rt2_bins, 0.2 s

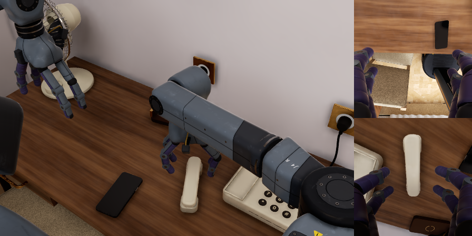R 609 131 100, 0 0 -100, -47 88 0, 88, tips 22 -54 176, 22 53 176, -22 53 176, -22 -53 176. L 450 450 306, 0 0 -100, 0 -100 0, 151, tips 22 88 176, 22 -88 176, -22 -88 176, -22 88 176. Camera 28 -284 874, 60 47 -65, 59 -81 -4

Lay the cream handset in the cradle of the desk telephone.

0 127 128 116 128 128 128 143 128 130 128 128 125 128 128 124 128 128 131 128 128 128 128 128 128 128 0 128 128 128 128 128 128 128 128 128 128 128 128
